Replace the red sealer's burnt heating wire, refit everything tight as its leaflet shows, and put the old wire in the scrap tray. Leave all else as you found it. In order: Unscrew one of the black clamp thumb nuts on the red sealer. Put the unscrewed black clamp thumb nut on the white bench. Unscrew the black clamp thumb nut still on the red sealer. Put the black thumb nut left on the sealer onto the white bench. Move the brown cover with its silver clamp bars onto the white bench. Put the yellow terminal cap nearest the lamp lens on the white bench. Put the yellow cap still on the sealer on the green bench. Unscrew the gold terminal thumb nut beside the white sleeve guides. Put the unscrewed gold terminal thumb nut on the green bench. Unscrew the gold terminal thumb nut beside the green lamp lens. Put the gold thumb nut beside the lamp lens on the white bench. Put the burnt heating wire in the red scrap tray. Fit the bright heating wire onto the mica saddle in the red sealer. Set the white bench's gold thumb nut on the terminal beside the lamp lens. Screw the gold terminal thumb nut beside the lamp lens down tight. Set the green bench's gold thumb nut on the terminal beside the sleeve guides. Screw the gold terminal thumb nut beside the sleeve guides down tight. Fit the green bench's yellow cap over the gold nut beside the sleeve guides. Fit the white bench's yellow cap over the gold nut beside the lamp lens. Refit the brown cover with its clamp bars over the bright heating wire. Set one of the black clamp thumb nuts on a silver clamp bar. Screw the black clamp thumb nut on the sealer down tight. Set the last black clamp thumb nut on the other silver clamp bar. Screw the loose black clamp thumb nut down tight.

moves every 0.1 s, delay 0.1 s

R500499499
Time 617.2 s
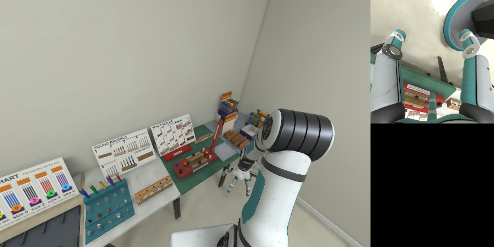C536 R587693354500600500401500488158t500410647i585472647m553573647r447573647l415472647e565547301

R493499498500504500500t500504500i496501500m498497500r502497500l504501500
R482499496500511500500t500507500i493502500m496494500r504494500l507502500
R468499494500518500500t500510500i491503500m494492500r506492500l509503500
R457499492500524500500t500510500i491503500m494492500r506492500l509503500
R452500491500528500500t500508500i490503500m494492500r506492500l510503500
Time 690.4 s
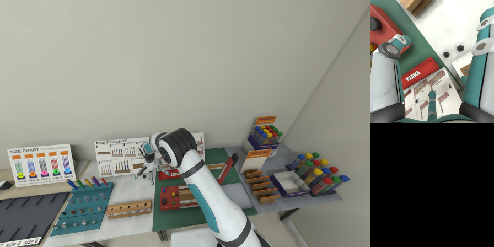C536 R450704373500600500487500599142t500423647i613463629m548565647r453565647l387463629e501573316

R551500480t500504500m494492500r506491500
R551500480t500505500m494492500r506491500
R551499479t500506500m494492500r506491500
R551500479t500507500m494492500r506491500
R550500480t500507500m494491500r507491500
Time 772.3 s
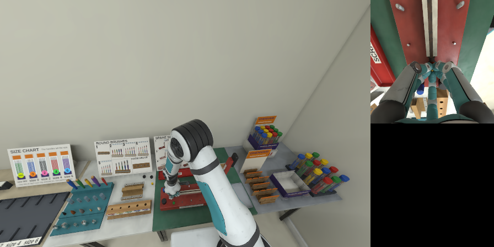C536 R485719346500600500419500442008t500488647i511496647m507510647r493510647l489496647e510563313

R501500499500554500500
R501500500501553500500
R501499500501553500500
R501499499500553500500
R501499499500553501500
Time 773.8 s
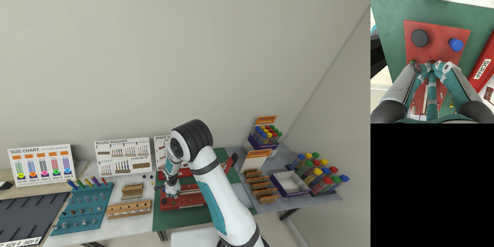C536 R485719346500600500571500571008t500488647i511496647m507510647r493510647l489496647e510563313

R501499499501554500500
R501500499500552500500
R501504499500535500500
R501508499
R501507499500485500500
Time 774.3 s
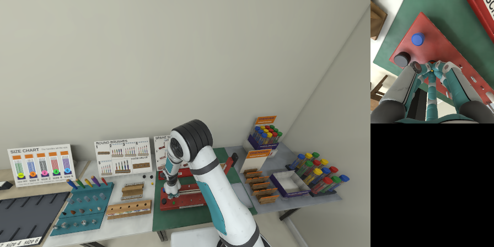C536 R485720346501600500599499490008t500488647i511496647m507510647r493510647l489496647e510564313

R501507499500461500500
R501507499500449500500
R501507499500446500500i498500500r501498500l502501500
R501507499500445500500
R501507499500445500500r502498499
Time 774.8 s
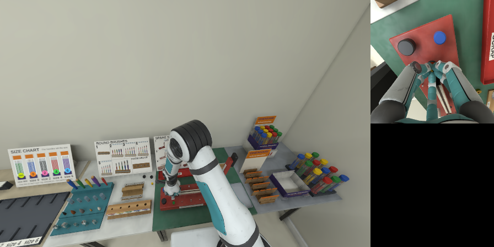C536 R484720346501600500587499550008t500488647i511497647m507510648r493509647l489496647e509564314

R501508499499445500500r502498499
R501508499499445500500i498500499
R501508499500445500500l503501499
R501508499500445501500i497500499l503502499
R501507499499445500500r502498499
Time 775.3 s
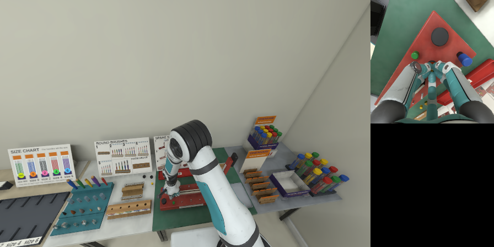C536 R484720346500600501505499600008t500488647i511497647m507510648r493509647l489496647e509564314

R501507499500446500500
R501507499500446500500
R501507499500445500500
R501507499499445500500i496500499r501499499
R501507499499445500500l503503498
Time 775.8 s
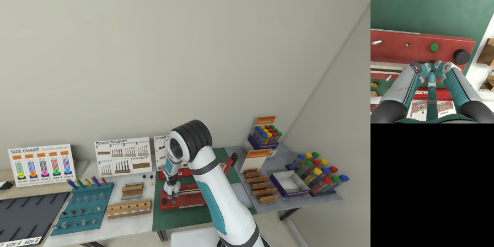C536 R484720346500600500419500559008t500488647i511497647m507510648r493509647l489496647e509564314

R501507500500445500500
R501507500500445501500r501499500
R501507500500445501500
R501507500500445500500r501500500l504503498
R501507500500445500500i496500498l501501499
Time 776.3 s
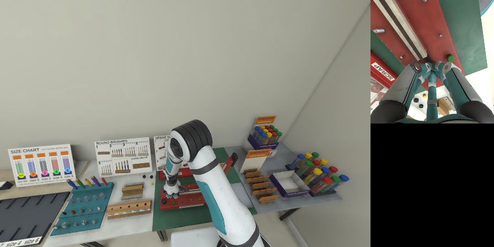C536 R484720346500600499407500464008t500488647i511497647m507510648r493509647l490496647e509564314

R501507500500446500500i495500498l501501500
R501507500501446501500
R501507500500445501500r501499500
R501507500500445500500
R501507500500445500500
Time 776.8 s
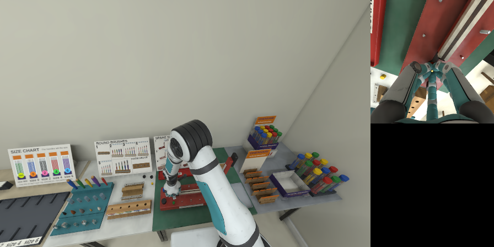C536 R484720346500600500478500402008t500488647i511497647m507510648r494509647l490497647e509564314

R501507499500455500500
R501507499500476500500
Ri495499498
hold
hold
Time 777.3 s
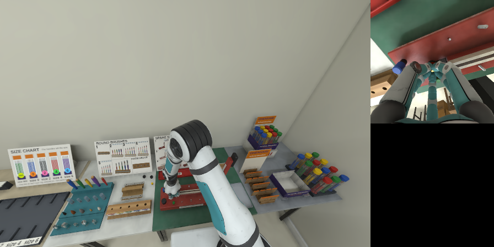C536 R484720346501600500538500407008t500488647i510497647m508510648r494509647l490497647e509564314

R501502500r500498500
R501497500500503500500i494499498
R501497500500521501500i498500499
R501498499501541501500i499500500r501498499l501500499
R502498499500551500500i500501500r501499499
R501498499500553500500
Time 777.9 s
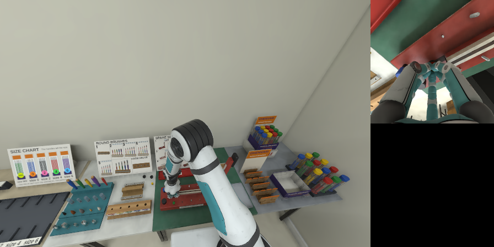C536 R485719346500600500507500400008t500488648i510496647m508510648r493509648l489496647e510563313

R501499499500553500500i499500499
R501500499500553500500
R501500499500553500500
R501499499500553500500
R501499499500553500500
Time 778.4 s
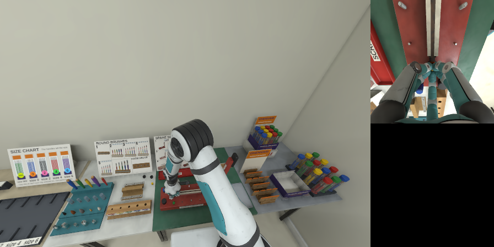C536 R485719346500600500421500439008t500488648i511497647m508510648r493509647l489496647e510563313

R501499499500553500500
R501499499500554500500
R501499500500554500500
R501500500500553500500
R501500499500553500500
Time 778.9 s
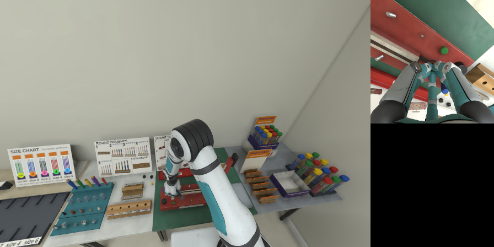C536 R485719346500600500406500533008t500488648i511497647m508510648r493509647l489496647e510563313

R501499499500553500500
R501499499500553500500
R501499499500553500500
R501499499500554500500
R500499500500554500500
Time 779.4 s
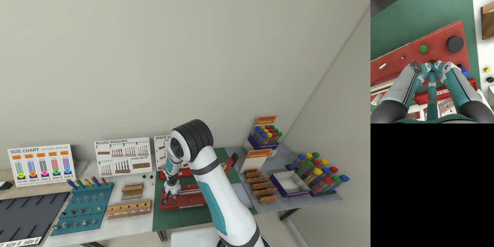C536 R485719345500600500475500597008t500488648i511496647m508510648r493509647l489496647e510563313

R500499500501553500500
R501500499501553500500
R501499499500553501500
R501499499500553501500
R501499499500553500500
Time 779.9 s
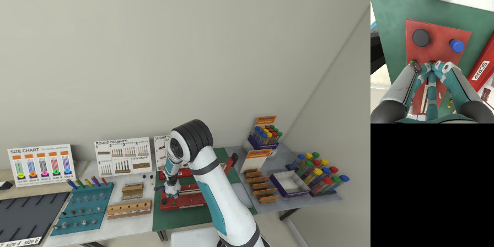C536 R485719346500600500568500573008t500488648i511496647m508510648r493509647l489496647e510563313

R501499499500553500500
R501499499500553500500
R501503499500540500500
R501508499500518500500
R501508500501491500500
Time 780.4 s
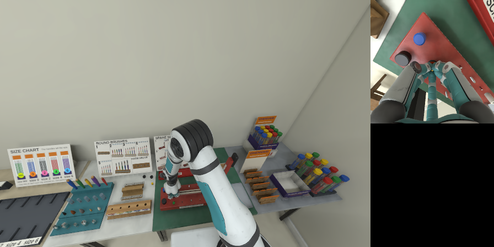C536 R485719345500600500600500491008t500488648i511496647m508510648r493509647l489496647e510563313

R501507499500465500500m499499499
R501507499500450500500m499498499
R501507499500446500500l502501500
R501507499500445500500l502502500
R501507499499445500500m498498499
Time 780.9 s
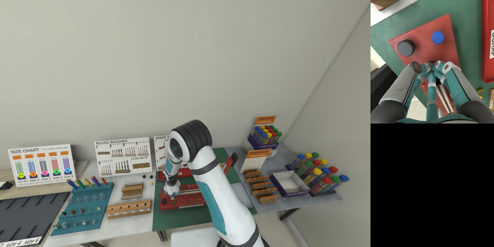C536 R484720346500600501588499547008t500488648i511496647m507510647r493509647l489496647e509564314

R501507499499445500500i499500500m498497499
R501507499500445500500
R501507499500445501500l502502499
R501507499500445500500l502503499
R502507499500445500500m498496499
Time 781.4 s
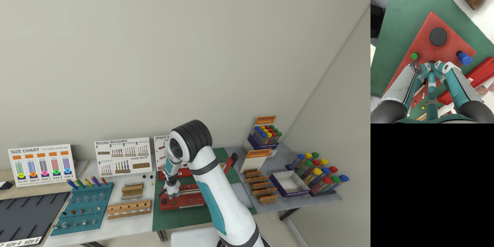C536 R484720346500600500509500600007t500488648i510497647m507510647r493509647l489496647e509564314

R502507499499445500500r501500500l503503499
R502507499499446500500l503504499
R502507499500446500500
R502508499500445500500m497497498
R502508499500445499500i499501499
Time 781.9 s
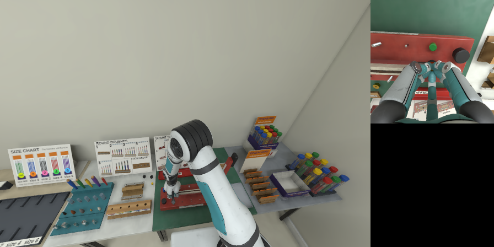C536 R484720346499600501422499562007t500488648i511496647m507509647r493509647l490495647e509564314

R502508499500445499500l502505498
R501508500499445500500i499502499
R502508500499445500500i498502499m497496498l502505498
R502507500500445499500l501502500
R502507500501446499500l500501500
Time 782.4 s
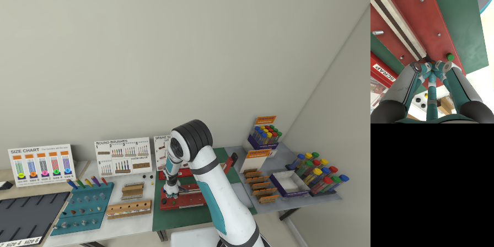C536 R484720346499600499405499468007t500488648i511496647m507509647r493508647l490496647e509564314

R502507499500446500500i499501500m497496498
R502507500500445500500
R502507500500445500500m497496498l500501500
R501507500500445500500i499500500
R501507500501445500500
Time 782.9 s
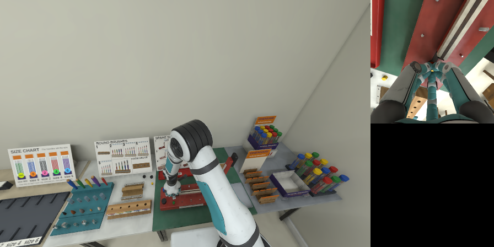C536 R484720346500600499474499403007t500488648i511497647m506509647r493508647l490496647e509564314

R501507500501451500500
R501507500500471500500
R501506500r502500500
R501501500m497495497r502500499
R501497500
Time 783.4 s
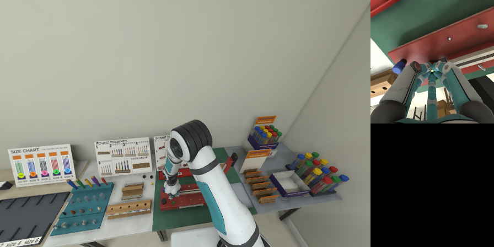C536 R484720346501600499538499407007t500488648i511497647m506509647r493509647l490496647e509564314

Rm499498499
Rm500499499r501499499
hold
Rm500499499
Rt500499499i501500499m501501499r500501499l499500499
R501499499500499500500t500496499i505499499m503504500r498503500l495499499
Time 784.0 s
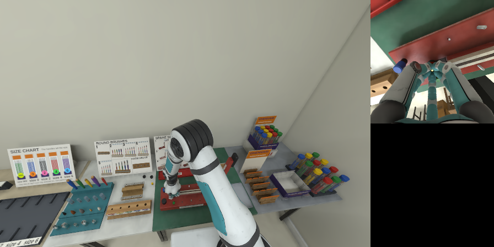C536 R485719346500600500538499407008t500488648i511496647m507510647r493510647l489496647e510563313

R501499499500498500500t500493499i508498500m505506500r496506500l492498500
Rt500491500i509497500m506508500r494507500l491497500
R500499499501499499500m504506500
R500499499501498499500r497504500
hold
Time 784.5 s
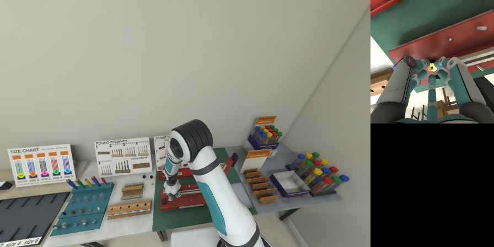C536 R485719345501600500540500408027t500478647i520494646m513517646r487517646l480494646e510563312

R502499500500499500500
R502501500500499500500
R501505499
R500509499
R501509499
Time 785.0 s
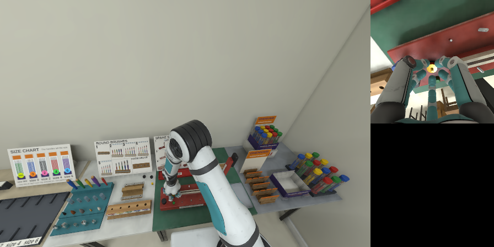C536 R485720345502600500542499409030t500477647i521493647m513518646r486518646l479493646e509564313

R501506499
hold
R501500499
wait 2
Rt500503500i498501500m499498500r501498500l502501500
Rt500506500i495501500m497496500r503496500l504501500
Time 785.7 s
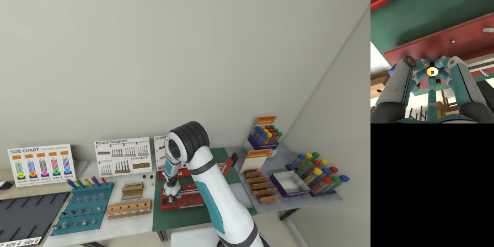C536 R485723346502600500542499409029t500477647i521493647m513518646r486518646l479493646e508566314

Rl504501500
Rt500506500i495502500m497496500r503496500l505501500
Rt500501500i499500500m500499500r503496500l501500500
Rt500504498i495502498m497496498r503496498l504501498
Rt500509494i488504493m493490493r507491493l511504493
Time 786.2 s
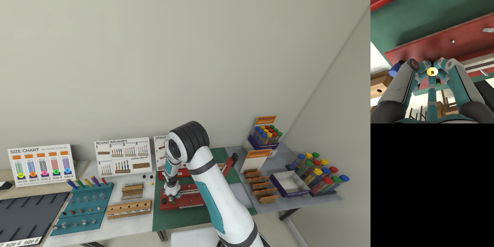C536 R485723346502600500542499409021t500482648i518494647m512516647r489515648l482494647e508566314

Rt500512493i484505491m490487491r509488491l515505491
Rt500510495i487504493m492489493r508490493l512504494
Ri487503493l511504494
R501497499
R501492499m491489493
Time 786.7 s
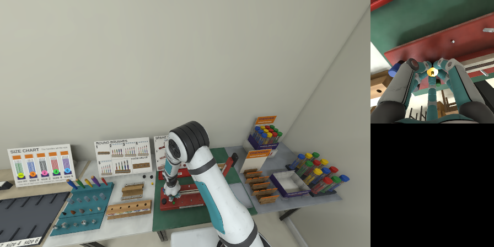C536 R485723345502600500542499409019t500484647i517495647m511515646r490514646l483494646e508566314

R501487499
R501483499i486503492m491489492r508489492l512505493
R501480500t500510494
R501478500m490488492l513505493
R501481499t500511494r509488492
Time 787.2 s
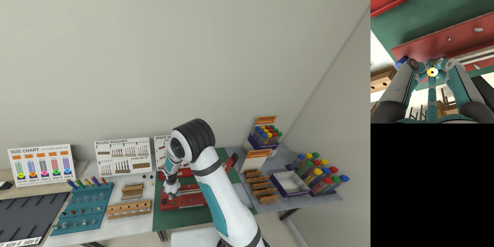C536 R485715346502600500542500409019t500484647i516495646m511514646r490514646l483494646e511561311

R501489499i485504491l513505492
Rl514506492
Rm490487491
Rt500511494i484503491m489487491r510487491
R499497500500505500500t500512494l515506492
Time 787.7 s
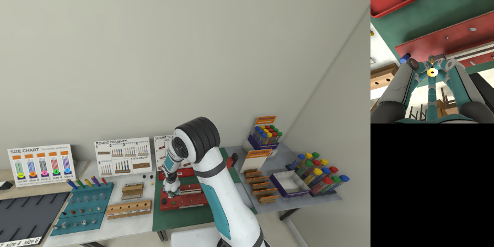C536 R485711346502600500542499409019t500484646i516495646m511514646r490514646l483495646e513558308

R492490502500519500500i483504490m489486490l515506491
R483486504500533500500r510486490
R473490507501543500500t500513493m488486490r511486490l516506490
R467496509501547501500
R464499510500549501500
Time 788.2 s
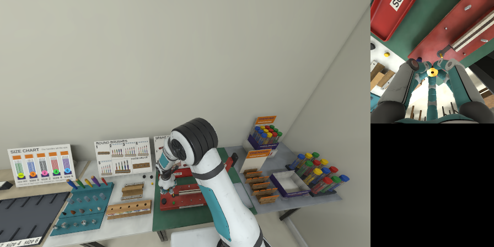C536 R475707348502600500491500400018t500484646i516495646m511514646r490514646l484494646e511558307

R463500510500550501500
R463501510500550501500
R464502510500551501500
R465506510500551501500
R467512509500550501500t500512493i482503490l515507491
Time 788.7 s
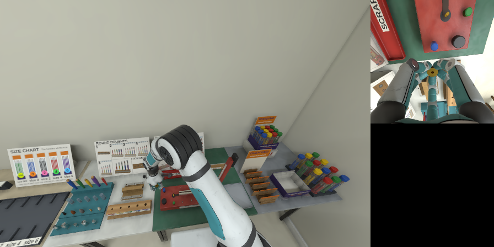C536 R455708354500600499415500448018t500484646i516495646m511514646r490514646l484494646e502565309

R471520508500550501500
R476526507500551501500
R483532505500551500500
R489535503500549501500
R495536501500544501500
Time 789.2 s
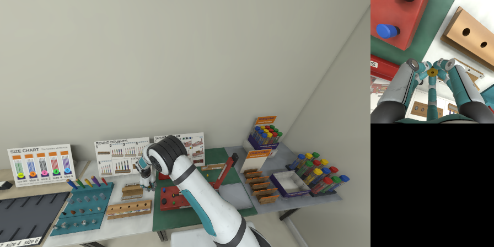C536 R442722358500600499407500538018t500484646i516495646m511514646r490514646l484495646e492580313

R499533499500536501500
R501525499500521501500
R501516499
hold
R501501499
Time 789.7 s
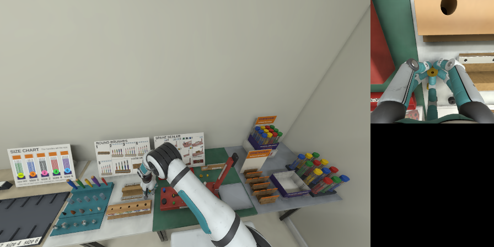C536 R441736358498600499432500573018t500484646i516495646m511514646r490514646l484495646e488592317

hold
hold
Rt500508496i487503493m491490493r507489493l511505494
Rt500502499i496501498m497497498r502497498l503501498
Rt500499500i501500500m500501500r500501500l499500500
hold
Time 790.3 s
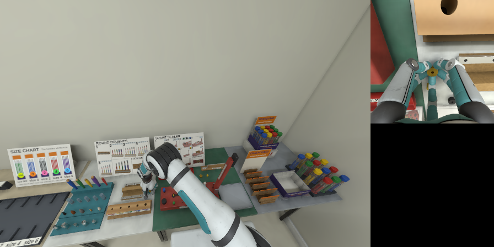C536 R441736358498600499432499573020t500484646i517495646m511515647r489515646l483495646e488592317

Rt500499500i500499500m501500500r500501500
Rt500499500i500499500m501500500l499500500
Rt500497500i502499500m501502500r499502500l498499500
Rt500497500m501502500r498502500l497499500
Rt500497500i502499500r498502500
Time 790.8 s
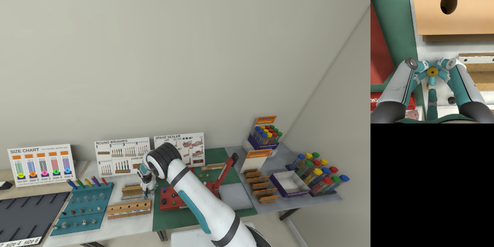C536 R441736358498600499432499573023t500482646i519495646m512517646r489516646l481494646e488592317

Ri502499500m501502500r498502500
R502497499r499502500
R502488499m501501500
R501475499500502500500r501500500
R501462499500510499500m500499500l500500501
R502454499500517499500
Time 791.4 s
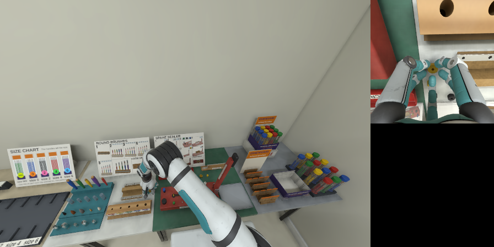C536 R441732358498600499433499574028t500479646i521494646m513518646r487519646l479493646e489588316

R506451499500522499500
R513453498500524499500t500499501r500499501
R525461496500524499500
R534471495500522499500
R535482495500519500500
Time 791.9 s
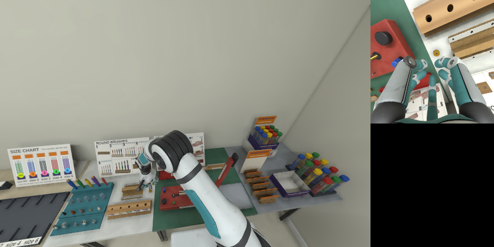C536 R446708357499600500466500594028t500478647i521494646m513518646r488518647l479493647e498570310

R529492496500515500500
R517497497500509499500
R506499499
hold
hold
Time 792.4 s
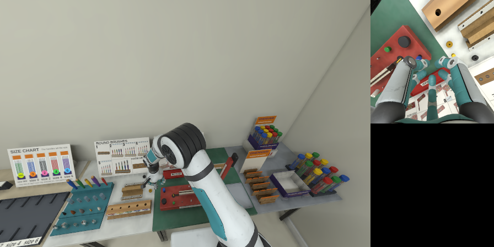C536 R458704356500600500488500599027t500478647i521494646m513517646r488517647l479493647e504563308

Rt500499500i501499501m500501501r499501500l499500500
Rt500489504i515495505m506509504r493510504l486495505
Rt500466506i549484505m520528506r479528506l451484505
R501499499t500448503i568478496m532544503r468544503l432478496
Rt500449496i574476478m532545496r468544496l426476477
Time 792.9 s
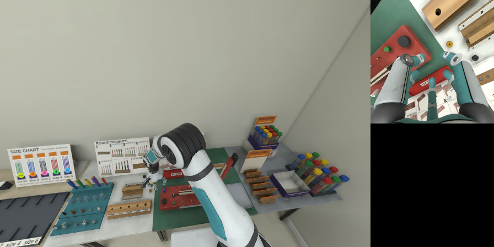C536 R458704356500600500488500599071t500455653i550484654m525534652r475535652l450484654e504563308

Rt500465493m522530493r478530493
Ri523492484
Ri509497492l490497492
Rl497499498
Rl498499499
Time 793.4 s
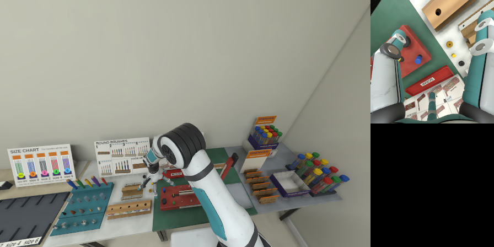C536 R458704356500600500488500599158t500410647i611464631m553572647r448572647l388464630e504563308

hold
R502499499t500505500m498498500r501498500
R507499498t500508500m496495500r503495500
R512499498t500511500m495493500r505493500
R518500497t500510500m494492500r506492500
